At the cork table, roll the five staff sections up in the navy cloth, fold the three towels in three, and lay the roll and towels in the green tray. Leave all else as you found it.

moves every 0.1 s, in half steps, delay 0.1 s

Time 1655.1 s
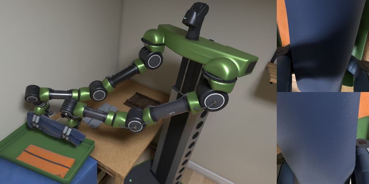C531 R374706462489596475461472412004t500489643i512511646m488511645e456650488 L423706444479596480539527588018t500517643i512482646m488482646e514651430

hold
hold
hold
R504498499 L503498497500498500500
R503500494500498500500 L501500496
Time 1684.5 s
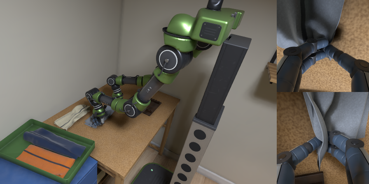C531 R480725550488599507415486550000t500490643i512501645m488502644e552641535 L452727500486599508585516450000t500512643i512500646m488500645e512648454

hold
R503498500
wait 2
L500498500
L499494501t500490495i500505496m500504497
L497492503t500509501i500483501m500483502
L494490503t500523502i500467501m500469502
L494490503t500527503i500468502
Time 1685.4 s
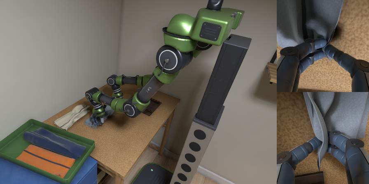C531 R480725551488599507415486550000t500490643i512501645m488502644e552641535 L451727501486599508585516450016t500519644i512487646m488486646e511648454

L496490504t500518501i500477500m500477500
L496490504
R503498500 L496490504m500494500
L497492503m500498500
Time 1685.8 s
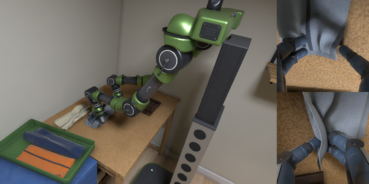C531 R480725551488599507415486550000t500490643i512501645m488502644e552641535 L450725501486599508585516450056t500537645i512464646m488465647e510648455

L497496503
L497498503
L496498504
L494498503
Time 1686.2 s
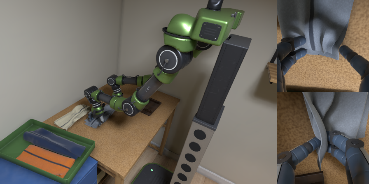C531 R480725551488599507415486550000t500490643i512501645m488502644e552641535 L449725502486599508585516450056t500537645i512464646m488464647e509647456

L494498503
L496498501
L497498503
L497498503
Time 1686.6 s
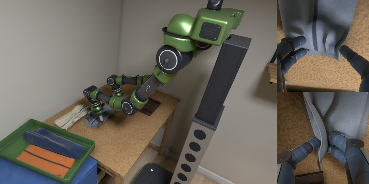C531 R480725551488599507415486550000t500490643i512501645m488502644e552641535 L448725502486599508585516450056t500537645i512464646m488464647e508646456

L497498503
hold
L499498501
hold
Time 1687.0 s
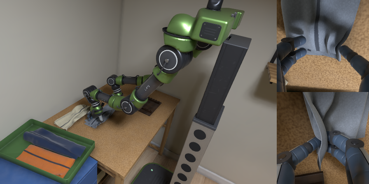C531 R480725551488599507415486550000t500490643i512501645m488502644e552641535 L447725503486599508585516450056t500537645i512464646m488464647e507646457

hold
L503498500
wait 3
L504498499
L507500499500500497500
L514502500499500496500
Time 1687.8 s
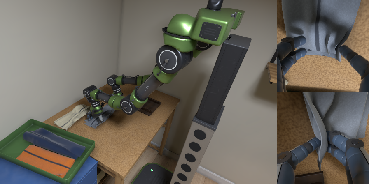C531 R480725551488599507415486550000t500490643i512501645m488502644e552641535 L448725503487599508585515450056t500537645i512464646m488464647e507646457

L517506500497500494500
L518510501496500493500
L514512503496500493500
L510512504496500493500
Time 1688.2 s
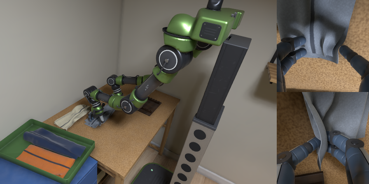C531 R480725551488599507415486550000t500490643i512501645m488502644e552641535 L450726503490599506586512450056t500537645i512464646m488464647e507645458

L507512504496500493500
L506510503497500494500
L503508503
L503504500499500499500
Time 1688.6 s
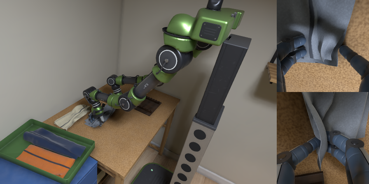C531 R480725551488599507415486550000t500490643i512501645m488502644e552641535 L451728504494600503586507449056t500537645i512464646m488464647e504643460

hold
hold
L503502500500500500500t500500501
hold
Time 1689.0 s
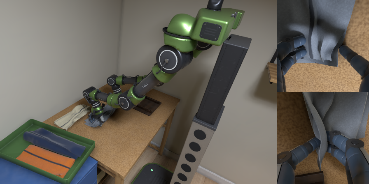C531 R480725551488599507415486550000t500490643i512501645m488502644e552641535 L451728504495600503586506449056t500537645i512464646m488464647e503642461

hold
hold
Lt500495500i500505500m500505500
L501504501
L499504501t500495500m500505500
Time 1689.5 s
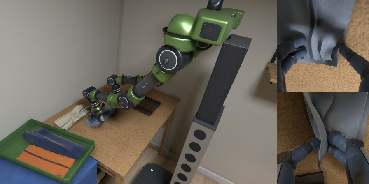C531 R480725551488599507415486550000t500490643i512501645m488502644e552641535 L451728504495600503586505449054t500536646i512466646m488466647e503642461

L497502503t500495500i500505500m500505500
L497502503i500505500m500505500
L497504503t500499500i500505500m500505500
L497504503i500505500m500505500
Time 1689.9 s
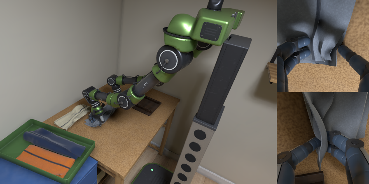C531 R480725551488599507415486550000t500490643i512501645m488502644e552641535 L451728504495600502586505449047t500536646i512471646m488472647e502641462

L497502503i500505500m500505500
L497502503t500499500i500505500m500505500
L497502503t500499500i500505500m500505500
L497502503t500499500i500505500m500506500
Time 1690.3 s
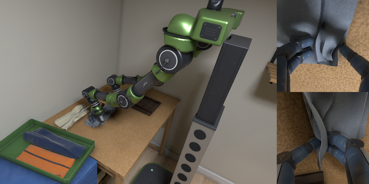C531 R480725551488599507415486550000t500490643i512501645m488502644e552641535 L450728505495600502586505449044t500538646i512477646m488477647e501641462

L497502503t500499500i500505500m500506500
L496504501t500499500i500505500m500506500
Lt500499500i500505500m500506500
L497504500t500499500i500505500m500506500
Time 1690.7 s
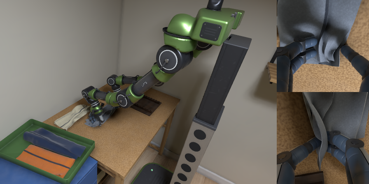C531 R480725551488599507415486550000t500490643i512501645m488502644e552641535 L449728505495600503586505449041t500541646i512483646m488483647e500640463

L499504501t500499500i500505500m500506499
L499504501t500499500i500505500m500507499
L499504501t500499500i500505500
L497504500t500499500i500505500m500505500
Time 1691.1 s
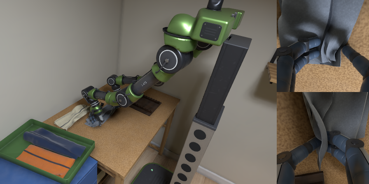C531 R480725551488599507415486550000t500490643i512501645m488502644e552641535 L449728505495600503586505449037t500543645i512488647m488489647e500639464

L497502500t500499500i500505500m500505500
Lt500499500i500505500m500505500
Li500505500m500505500
Lt500499500i500505500m500505500
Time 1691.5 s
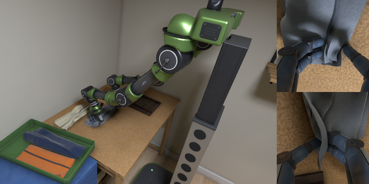C531 R480725551488599507415486550000t500490643i512501645m488502644e552641535 L448728506495600503586506449034t500544645i512493647m488493647e499639464

Li500506500m500506500
L504504499t500495500i500503498m500503498
Lt500485498i500509495m500510495
Lt500476496i500515492m500515492
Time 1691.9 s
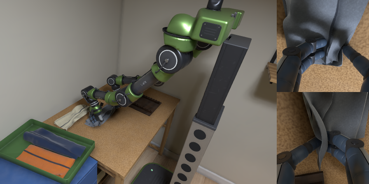C531 R480725551488599507415486550000t500490643i512501645m488502644e552641535 L448728506495600503586506449025t500541645i512500645m488499645e499639464

L501502499t500474495i500515492m500515492
Lt500481495i500512494m500513494
Lt500486496i500507497
Lt500486496i500507497m500508497
